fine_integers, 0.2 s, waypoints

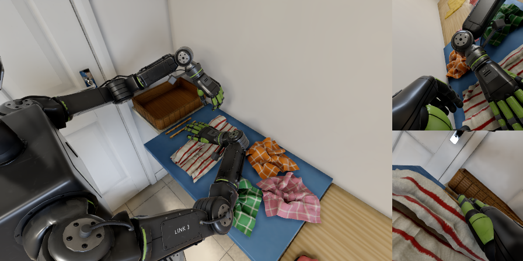R 524 27 -16, -4 38 -92, -10 92 39, 29, tips 55 104 74, 27 143 97, 4 153 102, -18 145 98, -40 123 85. L 604 53 152, 17 4 -98, -17 98 1, 30, tips 15 -25 124, 21 -69 125, 4 -70 125, -12 -70 122, -28 -71 109. Base. Camera 150 -405 669, 44 54 -72, 75 -66 -4
52353,2682,-1573,1704,-30516,-6153,2882,5523,10433,7379,2676,14337,9722,412,15292,10228,-1798,14478,9778,-3970,12294,8499,60350,5328,15218,-2570,29571,347,2979,1521,-2455,12412,2078,-6915,12509,368,-6952,12548,-1230,-6998,12204,-2795,-7147,10928,0,0,0

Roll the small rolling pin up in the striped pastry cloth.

52432,1173,-1894,1724,-30568,-6113,2929,5531,10414,7412,2683,14333,9727,412,15349,10149,-1807,14490,9764,-3977,12308,8456,60380,5339,15192,-2571,29576,359,2982,1511,-2467,12412,2052,-6967,12495,369,-6974,12507,-1227,-7004,12201,-2786,-7153,10925,-5,22,2
